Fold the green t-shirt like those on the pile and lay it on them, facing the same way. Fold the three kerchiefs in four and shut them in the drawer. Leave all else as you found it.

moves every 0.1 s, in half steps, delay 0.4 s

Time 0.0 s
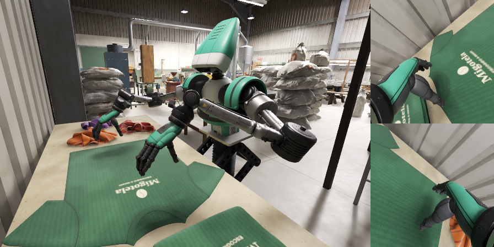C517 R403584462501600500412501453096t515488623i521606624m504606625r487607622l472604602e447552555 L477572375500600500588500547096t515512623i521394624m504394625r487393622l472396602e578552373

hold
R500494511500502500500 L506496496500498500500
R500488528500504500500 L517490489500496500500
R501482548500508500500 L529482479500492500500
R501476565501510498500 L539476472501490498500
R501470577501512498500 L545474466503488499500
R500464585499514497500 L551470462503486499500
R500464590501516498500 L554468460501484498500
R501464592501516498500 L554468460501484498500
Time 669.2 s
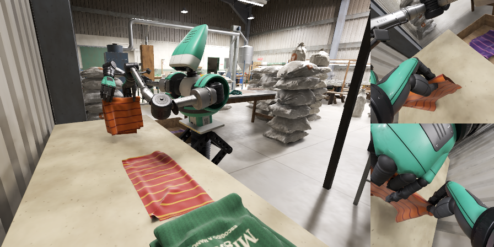C517 R388547514480597486548497412000t515535624i521548625m505549626r487547622l472549609e417528611 L418548533503600505547503412000t515468624i521454624m505453625r488453622l472414610e471543452

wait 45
B495500500
B485499500
B475499500
B466498500
R509494504 B457498500
L506498502 B449497500
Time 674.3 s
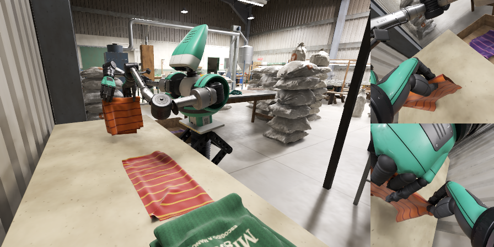C517 R388548514481597487548497412000t515535624i521548625m505549626r487547622l472549609e419528613 L418548534503600505547503412000t515468624i521454624m505453625r488453622l472414610e473543454

B444497500
B439497501
B435497500
B432496500
B431496500
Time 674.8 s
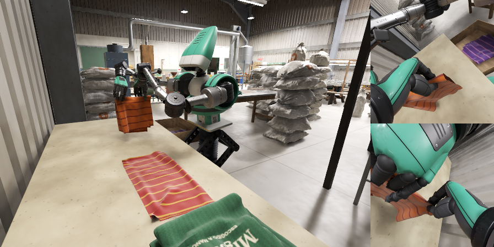C517 R408547526480597487548498412000t515535624i521548625m505549626r487547622l472549609e440528625 L438548546503600505547503412000t515468624i521454624m505453625r488453622l472414610e494543466

B432497500
B435497500
B439497500
B444497500
B451497500
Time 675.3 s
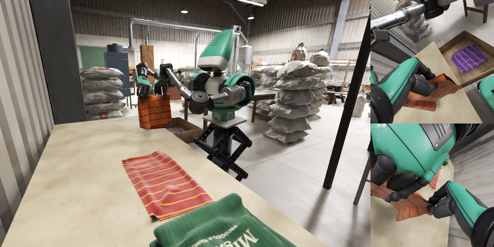C517 R439547545480597486548497412000t515535624i521548625m505549626r487547622l472549609e471528644 L469548565503600505547503412000t515468624i521454624m505453625r488453622l472414610e525543485

B458498500
B467499500
B477499500
B487499500
B495498500
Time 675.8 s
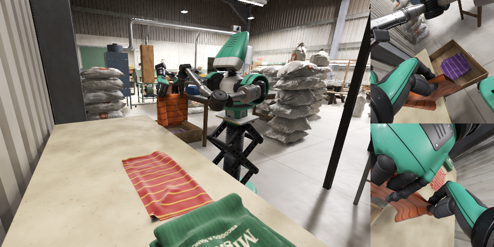C517 R466547561480597486548497412000t515535624i521548625m505549626r487547622l472549609e496528659 L496547581503600504547503412000t515468624i521454624m505453625r488453622l472414610e550543500

B498494500
B496487500
B494479500
B492471500
B490465499
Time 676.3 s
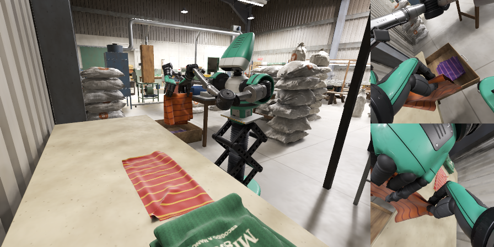C517 R473547566480597486548498412000t515535624i521548625m505549626r487547622l472549609e501528664 L503547585503600505547503412000t515468624i521454624m505453625r488453622l472414610e555543505

B489460499
B488456499
B487454500
B486453499
B486453499
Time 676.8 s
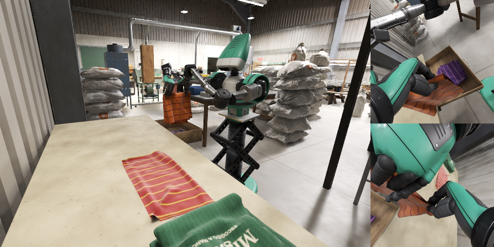C517 R470547579480597487548498412000t515535624i521548625m505549626r487547622l472549609e498528676 L500547598503600505547503412000t515468624i521454624m505453625r488453622l472414610e553543517

B487455499
B489459499
B490464500
B491470500
B493477499
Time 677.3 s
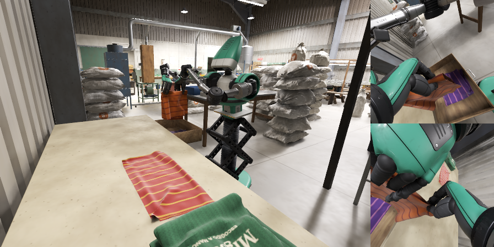C517 R464547605480597486548497412000t515535624i521548625m505549626r487547622l472549609e493528702 L494548624503600505547503412000t515468624i521454624m505453625r488453622l472414610e547543543

B496485499
hold
hold
hold
hold
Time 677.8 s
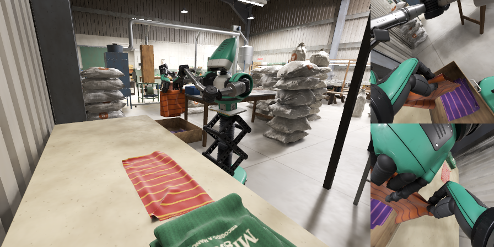C517 R460547625480597486547497412000t515535624i521548625m505549626r487547622l472549609e489528722 L490548644503600504547502412000t515468624i521454624m505453625r488453622l472414610e542543562

hold
hold
hold
hold
hold
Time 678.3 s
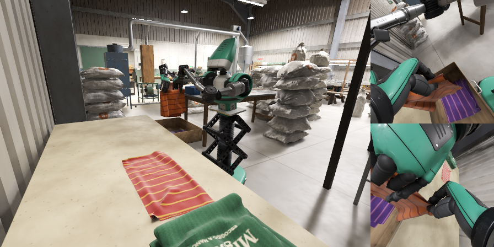C517 R460547624480597487547498412000t515535624i521548625m505549626r487547622l472549609e489528722 L490548644503600505547503412000t515468624i521454624m505453625r488453622l472414610e542543563

hold
hold
hold
hold
hold
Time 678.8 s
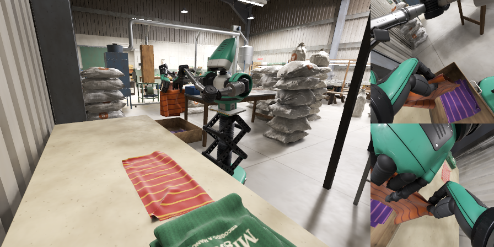C517 R460547625480597487547497412000t515535624i521548625m505549626r487547622l472549609e489528722 L490548644503600505547503412000t515468624i521454624m505453625r488453622l472414610e542543563

hold
hold
hold
hold
hold
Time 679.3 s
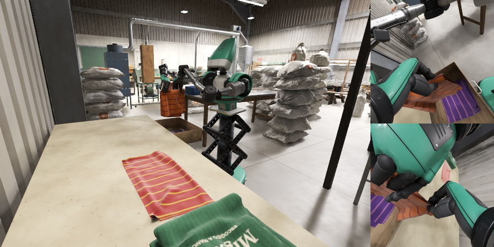C517 R460547625480597487547497412000t515535624i521548625m505549626r487547622l472549609e489528722 L490548644503600505547503412000t515468624i521454624m505453625r488453622l472414610e542543563

hold
hold
hold
hold
hold
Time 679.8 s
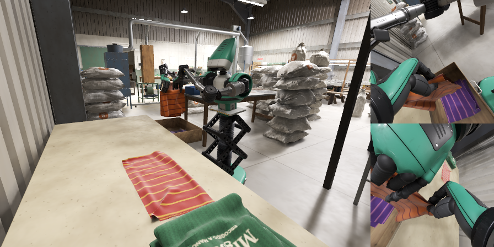C517 R460547625480597486547497412000t515535624i521548625m505549626r487547622l472549609e489528722 L490548644503600505547503412000t515468624i521454624m505453625r488453622l472414610e542543563

hold
hold
hold
hold
hold
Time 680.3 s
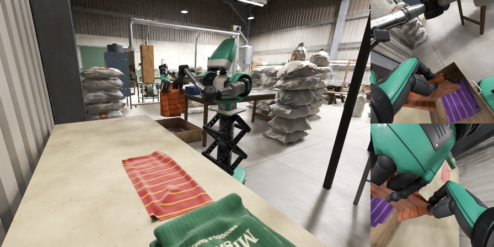C517 R460547625480597486547497412000t515535624i521548625m505549626r487547622l472549609e489528722 L490548644503600505547503412000t515468624i521454624m505453625r488453622l472414610e542543563

hold
hold
hold
hold
hold
hold
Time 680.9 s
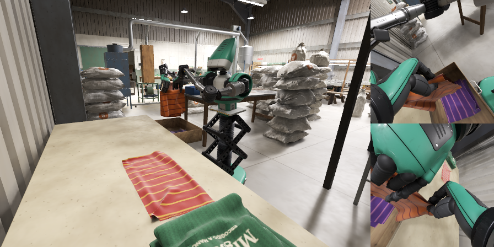C517 R460547625480597486547497412000t515535624i521548625m505549626r487547622l472549609e489528722 L490548644503600505547503412000t515468624i521454624m505453625r488453622l472414610e542543563

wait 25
R503500499 L503500499
R509500493 L509500493
R516500485 L516500485
R524502475498500499500 L524502475498500499500
R532504467 L531504469
R535508464498500499500 L534508466499500497500
R536512462496500499500 L536512462497500497500
R534516462 L533514463
R529516462 L531516465499500497500
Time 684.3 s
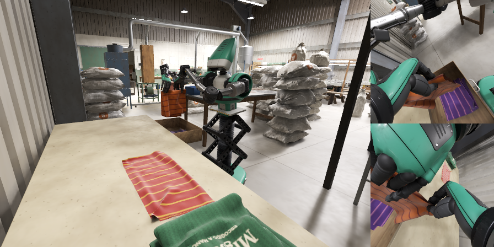C517 R464548621480597486547497412000t515535624i521548625m505549626r487547622l472549609e488528720 L494548640503600504547502412000t515468624i521454624m505453625r488453622l472414610e545545558

R524518464498500499500 L526518465497500497500
R522520465496500499500 L522522465
R518526468496500499500 L518526468496500499500
R518534468496498499500 L518532470497500497500
R516538470496500499500 L518538470497500497500
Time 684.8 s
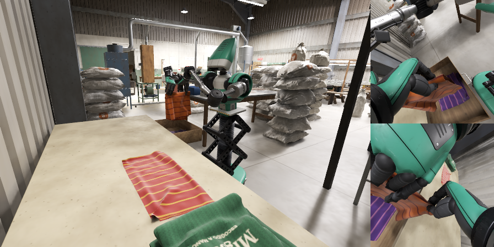C517 R472551610481597484547495412000t515535624i521548625m505549626r487547622l472549609e486529715 L503552630505600503547500412000t515468624i521454624m505453625r488453622l472414610e552549549

R515542472496500499500 L518544470496500499500
R514546473496500500500 L517546472496500499500
R516548474496500499500 L516546474497500497500
R514544475494500498500 L514544475495500496500
R514544475494500498500 L514544475494500498500
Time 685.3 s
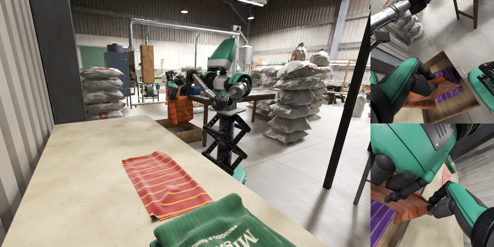C517 R477559602483597482547492412000t515535624i521548625m505549626r487547622l472549609e485532711 L507559622506600500547497412000t515468624i521454624m505453625r488453622l472414610e559554544

R514544475494500498500 L514544475494500498500
R513544477494500498500 L513544477495500496500
R510540480494500498500e500514489 L513540482495500496500
R509536482494500498500 L511536483494500498500
R508528486494500498500 L508530486494500498500
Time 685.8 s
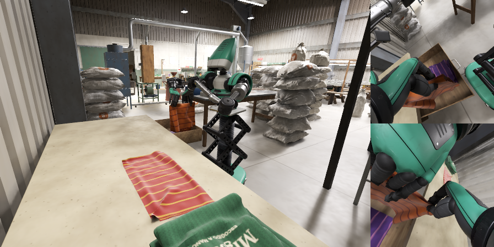C517 R481572595484596478547488413000t515535624i521548625m505549626r487547622l472549609e484538708 L511572614508600496547493412000t515468624i521454624m505453625r488453622l472414610e568559539

R506524489 L508522490
L504512495
hold
hold
R500500500
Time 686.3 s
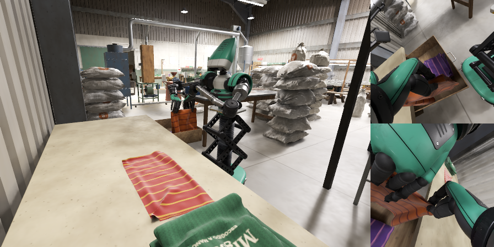C517 R484583589487596473547482413000t515535624i521548625m505549626r487547622l472549609e484543705 L514583609511599491547487413000t515468624i521454624m505453625r488453622l472414610e574563536

R500500500
hold
hold
hold
hold
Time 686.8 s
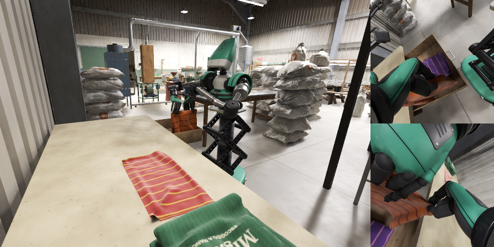C517 R484584589487595473547482413000t515535624i521548625m505549626r487547622l472549609e484543705 L514584608511599491547487413000t515468624i521454624m505453625r488453622l472414610e575563536

hold
hold
hold
hold
hold
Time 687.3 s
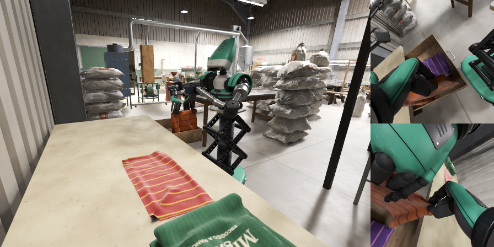C517 R484584589487595473547482413000t515535624i521548625m505549626r487547622l472549609e484543705 L514584608511599491547487413000t515468624i521454624m505453625r488453622l472414610e575563536

hold
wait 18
R499486502 L501486503
R499472504 L499472504502500501500
R499458504502500501500 L499458504
R499450504504500501500 L500450504504500501500
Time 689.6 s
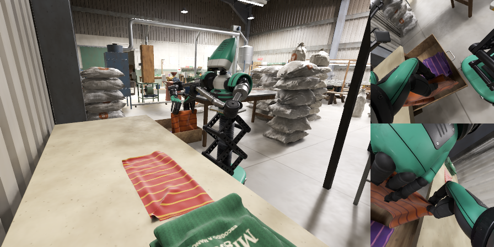C517 R484584589487595473547482413000t515535624i521548625m505549626r487547622l472549609e484543705 L514584608511599491547487413000t515468624i521454624m505453625r488453622l472414610e575563536

R499442502503500503500 L499442504506500502500
R500436500503500503500 L499438502504500501500
R500434500506500502500 L501434498504500501500e484468496
R503436499 L503434497504500501500
R505436491504500501500 L505436491504500501500
